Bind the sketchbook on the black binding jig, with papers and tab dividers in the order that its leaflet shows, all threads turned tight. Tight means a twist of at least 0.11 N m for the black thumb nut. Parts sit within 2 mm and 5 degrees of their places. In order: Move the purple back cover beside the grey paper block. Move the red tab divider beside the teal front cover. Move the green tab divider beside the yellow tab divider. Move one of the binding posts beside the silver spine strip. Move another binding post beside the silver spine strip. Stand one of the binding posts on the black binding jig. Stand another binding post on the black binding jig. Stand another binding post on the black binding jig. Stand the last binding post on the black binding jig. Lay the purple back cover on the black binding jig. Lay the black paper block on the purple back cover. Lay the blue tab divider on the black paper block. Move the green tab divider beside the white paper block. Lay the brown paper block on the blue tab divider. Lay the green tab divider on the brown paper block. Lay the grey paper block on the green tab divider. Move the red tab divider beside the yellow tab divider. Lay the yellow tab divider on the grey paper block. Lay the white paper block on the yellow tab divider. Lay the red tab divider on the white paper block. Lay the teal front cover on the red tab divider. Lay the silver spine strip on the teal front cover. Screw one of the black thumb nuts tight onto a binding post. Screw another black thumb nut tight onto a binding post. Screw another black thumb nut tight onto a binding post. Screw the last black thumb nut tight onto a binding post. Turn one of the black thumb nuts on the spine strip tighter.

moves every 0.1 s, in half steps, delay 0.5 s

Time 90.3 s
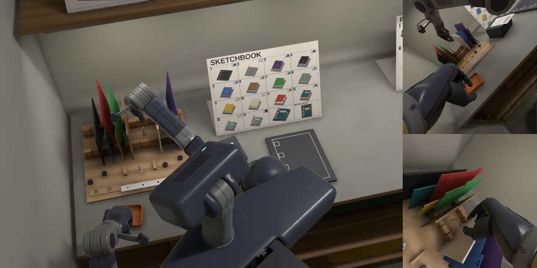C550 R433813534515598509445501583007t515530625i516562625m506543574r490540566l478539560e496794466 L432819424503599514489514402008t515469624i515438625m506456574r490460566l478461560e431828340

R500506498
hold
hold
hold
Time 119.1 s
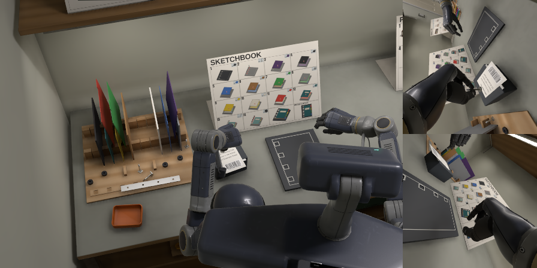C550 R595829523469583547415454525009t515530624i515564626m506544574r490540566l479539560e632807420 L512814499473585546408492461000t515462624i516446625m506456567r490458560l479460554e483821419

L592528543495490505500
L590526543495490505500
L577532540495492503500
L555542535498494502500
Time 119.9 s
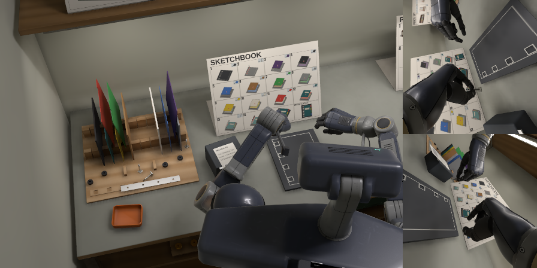C550 R595829523469583547415454525009t515530624i515564626m506544574r490540566l479539560e632807420 L552826518461586533416481448000t515462624i516447625m506455563r490457556l478458551e500809445

L497524506t501496499i500504499m500500501r500501500
L498510500t501497499i500503499m500501502r500501502l500501501
L498502498m500501503l500501502
Lm500501503r500501503
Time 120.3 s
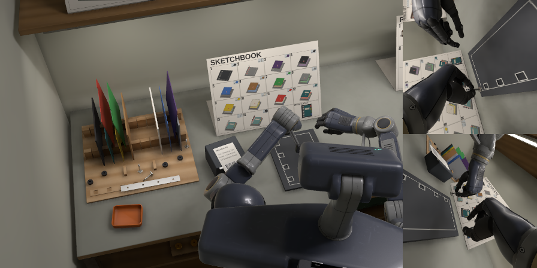C550 R596829523469583547415454525009t515530624i515564626m506544574r490540566l479539560e632807420 L558836524459586531418480447000t515462624i516447625m506455563r490457556l478458551e504810445

Ll501500502
hold
hold
hold
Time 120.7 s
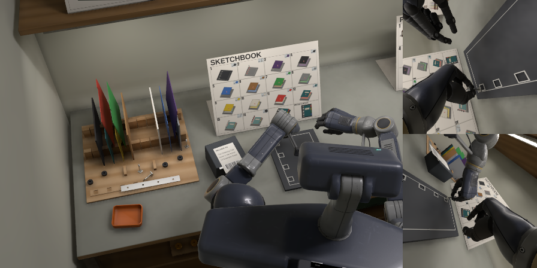C550 R596829523469583547415454525009t515530624i515564626m506544574r490540566l479539560e632807420 L558840525459586531418480447000t515462624i516446625m506455564r490458557l478459552e504810444

L500500498497506491500
L498502498497512483500
L498502498498510488500
L498504498
L500506498
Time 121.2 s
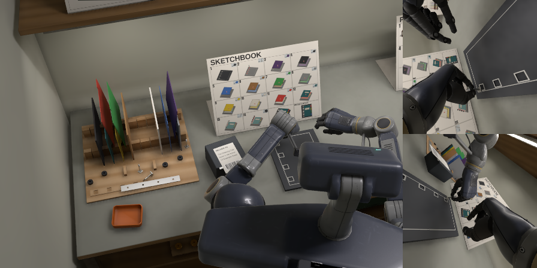C550 R595829523469583547415454525009t515530624i515564626m506544574r490540566l479539560e632807420 L558840525459586531418480447000t515462624i516446625m506456567r490459560l479459554e504810445

L500504498
L502502498
L502500500
L504498503
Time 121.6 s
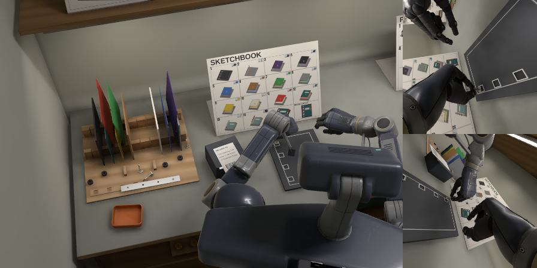C550 R595829523469583547415454524009t515530624i515564626m506544574r490540566l479539560e632807420 L558841525468589532413486453000t515462624i516446625m506456567r490459560l479459554e502812443

L504498503
L502502500
L498504498502500498500e494498501
L495504493511500494500
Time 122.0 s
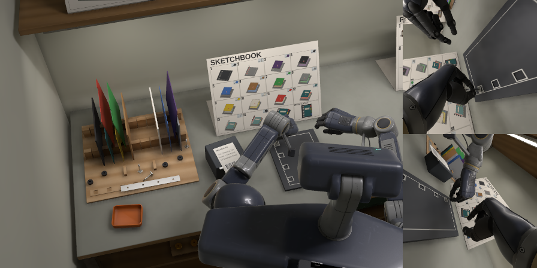C550 R595829523469583547415454525009t515530624i515564626m506544574r490540566l479539560e632807420 L558842525468589531413486452000t515462624i516446625m506456567r490459560l479459554e502812443

L492502489520500487500
L492502485525500484500i501504498m500500501
L492502487523500485500t501495499i501505498
L495500493513500492500t501494499i501506498m500500499r500499499l500500499
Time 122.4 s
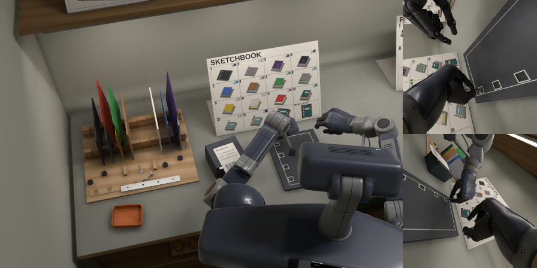C550 R596829523469583547415454525009t515530624i515564626m506544574r490540566l479539560e632807420 L559843526469589532413486452000t515462624i516446625m506456567r490459560l479459554e502811443

Lt501495499i501505499
Lt500497499i500504499m500500499
Lm500500501l500500501
L501500496t501497499r500501501
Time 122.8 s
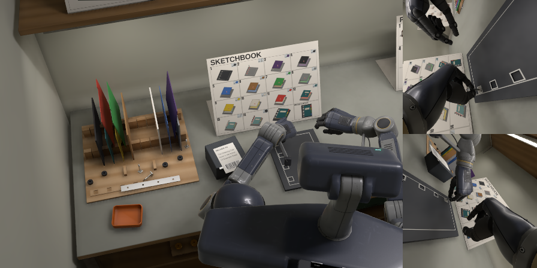C550 R595829523469583547415454524009t515530624i515564626m506544574r490540566l479539560e632807420 L558843524478586546413504451000t515463624i517446625m506456567r490459560l479459554e498819432

hold
hold
hold
hold
